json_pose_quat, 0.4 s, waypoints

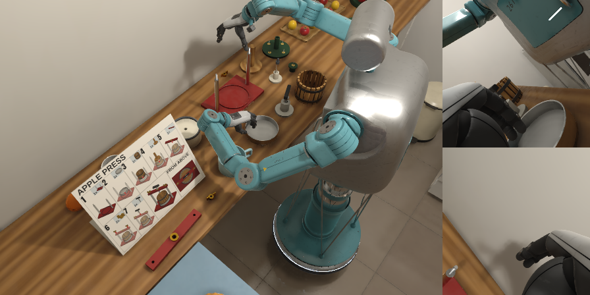R 558 -44 343, 0 0 -100, 100 0 0, 96, tips 15 -12 123, 21 106 124, 4 106 125. L 406 93 69, -21 -35 -91, 46 79 -41, 26, tips 15 -27 125, 21 -67 126, 4 -68 125. Base. Camera 17 974 1221, 31 -52 -80, -87 -49 -2
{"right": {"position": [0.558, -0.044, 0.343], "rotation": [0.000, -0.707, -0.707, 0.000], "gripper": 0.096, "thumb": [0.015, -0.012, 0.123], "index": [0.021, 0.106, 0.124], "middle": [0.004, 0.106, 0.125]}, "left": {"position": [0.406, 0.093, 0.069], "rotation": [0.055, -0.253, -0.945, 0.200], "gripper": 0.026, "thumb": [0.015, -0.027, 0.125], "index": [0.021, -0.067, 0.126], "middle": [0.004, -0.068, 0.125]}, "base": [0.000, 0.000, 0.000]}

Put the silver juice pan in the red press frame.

{"left": {"position": [0.405, 0.094, 0.041], "gripper": 0.009, "thumb": [0.016, -0.035, 0.125], "index": [0.021, -0.057, 0.126], "middle": [0.004, -0.059, 0.125]}}
